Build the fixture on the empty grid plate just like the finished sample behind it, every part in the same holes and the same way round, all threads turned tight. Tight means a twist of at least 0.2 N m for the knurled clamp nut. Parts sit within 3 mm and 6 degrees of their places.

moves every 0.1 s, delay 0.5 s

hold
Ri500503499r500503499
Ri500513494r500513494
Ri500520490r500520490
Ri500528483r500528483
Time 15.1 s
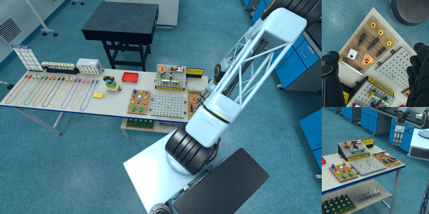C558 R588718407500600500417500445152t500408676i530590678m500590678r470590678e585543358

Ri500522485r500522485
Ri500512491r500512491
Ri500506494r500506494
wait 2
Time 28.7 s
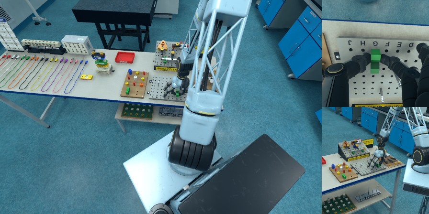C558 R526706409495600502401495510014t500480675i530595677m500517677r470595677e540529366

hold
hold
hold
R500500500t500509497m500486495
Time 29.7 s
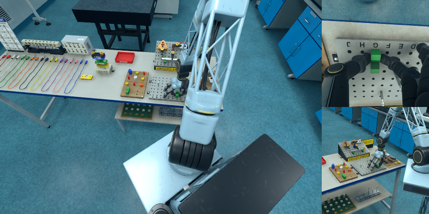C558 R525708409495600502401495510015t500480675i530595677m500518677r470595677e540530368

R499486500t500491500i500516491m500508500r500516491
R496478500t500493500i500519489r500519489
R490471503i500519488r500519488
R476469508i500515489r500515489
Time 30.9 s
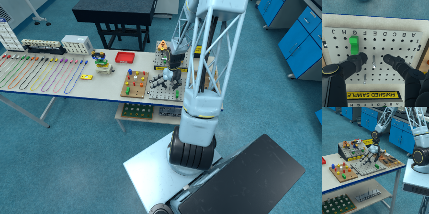C558 R505691415495600502401495510034t500470676i530624658m500528678r470624658e529521359

R440500520i500503497r500503497
R440500520
R441502520i500504496r500504496
R447506517i500503497r500503497
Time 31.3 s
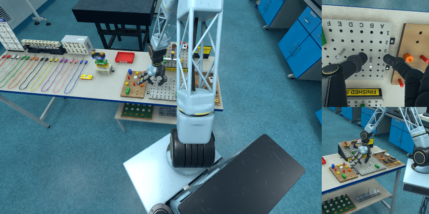C558 R478691424495600502401495510034t500470676i530620661m500528678r470620661e515526365

R456512514
R471518510
R484520505i500503497r500503497
R495514502
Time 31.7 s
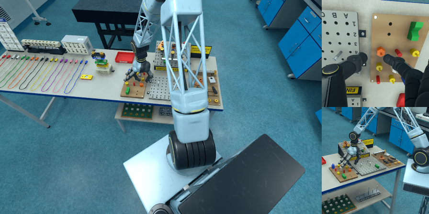C558 R456691432495600500401495510034t500470676i530620661m500528678r470620661e502532371

Ri500503497r500503497
Ri500503497r500503497
R501500500500500500500i500503497r500503497
hold
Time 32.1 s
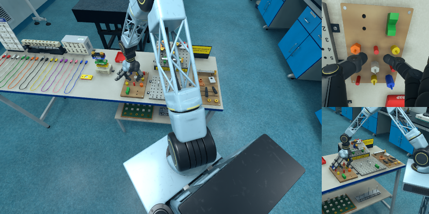C558 R443698436495600500401495510034t500470676i530619662m500528678r470619662e493540376

R500500500
R500503500t500503500i500509492m500498500r500509492
R500509500t500505500i500509492m500496500r500509492
R500514500
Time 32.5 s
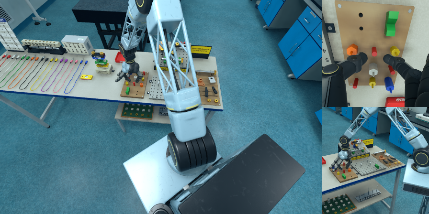C558 R443699436495600501401495510034t500470676i530617664m500528678r470617664e493541377

R500514500t500504500m500496500
R501511500t500504500m500496500
R501508500t500504500
R500505500t500504500m500496500
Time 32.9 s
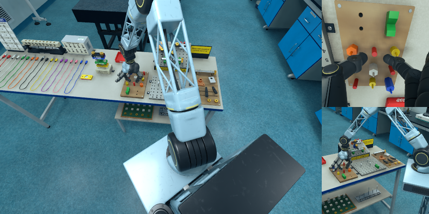C558 R443701436495600500401495510029t500473676i530619662m500525678r470619662e492542378

Rt500504500m500496500
Rt500504500
Rt500504500m500496500
R500499500t500504500m500496500
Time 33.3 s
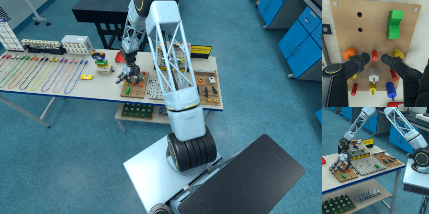C558 R443706436495600500401495510021t500478676i530620661m500521678r470620661e491545380

R500497500t500504500
R500492500t500503499i500504496m500496498r500504496
R500486500t500509496i500501499m500485494r500501499
R503476501t500515493i500497502m500475488r500497502
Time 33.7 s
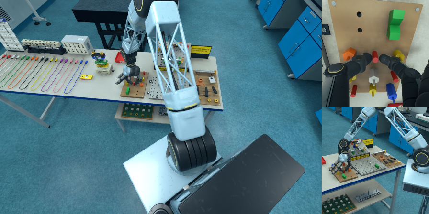C558 R443706436495600500401495510013t500481676i530620661m500518678r470620661e491545380

R508467501t500517492i500494504m500473487r500494504
R522462504t500518492i500494504m500473487r500494505
R539466506i500497502r500497502
R554475510i500499500r500499501
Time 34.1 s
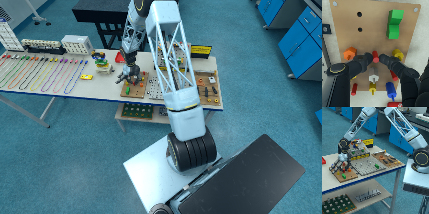C558 R443703436495600501401495510010t500483676i530619662m500516677r470619662e492543378

R563486512r500498501
R566494512r500496502
R567499512
R566500512i500505497r500495503
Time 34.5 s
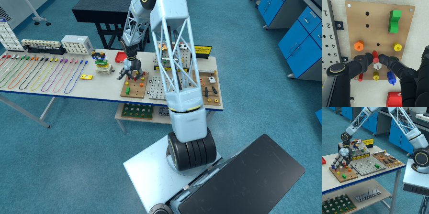C558 R454688438495600501401495510008t500484675i530607671m500515677r470610669e500535373

R566500512r500494503
R566500512
R566500512500501499500
R566503512r500496502
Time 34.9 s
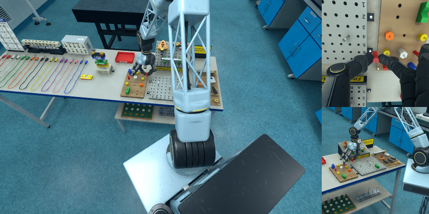C558 R480686443494600501401494510008t500484675i530603674m500515677r470606671e516531371

R564508512
R556517510r500496502
R543526508
R527530505
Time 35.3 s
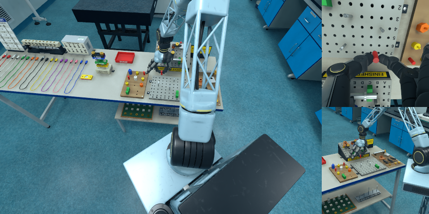C558 R507686448495600501401495510008t500484675i530608671m500515677r470600674e530531371

R513528502
R505520501
hold
hold
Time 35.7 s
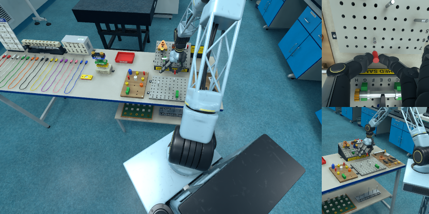C558 R526692451495600500401494511008t500484675i530608670m500515677r470596676e542536374

hold
hold
hold
R500501499500500502500
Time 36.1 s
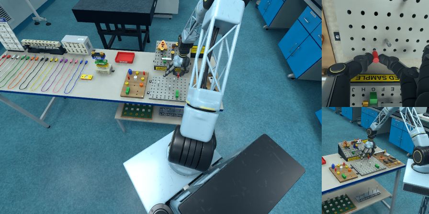C558 R530700452495600501401495511008t500484675i530608670m500515677r470596676e545542379

R501501499500500504500
R502503499
R501505500
R499506500
R500506500
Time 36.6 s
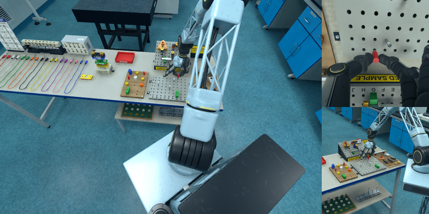C558 R530700452494600501401494511008t500484675i530608670m500515677r470596676e545542378

R501506500
R500506500
R499506500
R500505500
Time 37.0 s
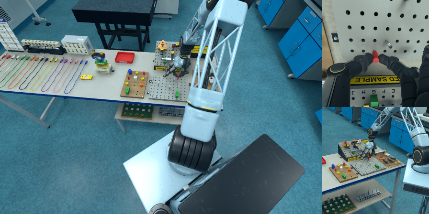C558 R530702452492600501401492511008t500484675i530608670m500515677r470596676e548543379

R500503499
hold
hold
R500500500
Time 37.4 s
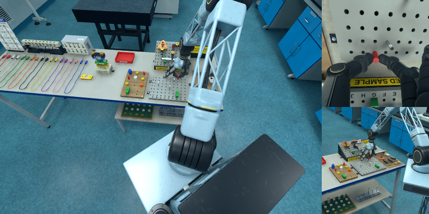C558 R530705452492600501401492511008t500484675i530608670m500515677r470596676e548545380

hold
Rt500509497m500486495r500499500
Rt500499500m500499500r500501500
R500501500m500501500r500501500
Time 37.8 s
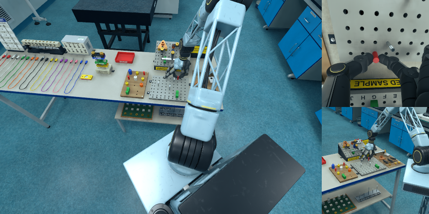C558 R530705452492600501401492511008t500484675i530608670m500515677r470596676e548545381

hold
R500500500t500500499m500500499r500499500
R500498500t500499500m500501500
R500494499t500495500i500501499m500504500r500501499
R500490499t500489500i500508494m500510500r500515491
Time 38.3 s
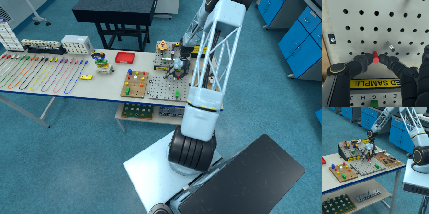C558 R530705452492600501401492511010t500483676i530608670m500516678r470596676e548545381

R497482500t500488500i500511492m500510500r500519489
R492475500t500492500i500510492m500506500r500520488
R480472501500499500500r500516489
R465474500500497500500i500507494r500510492
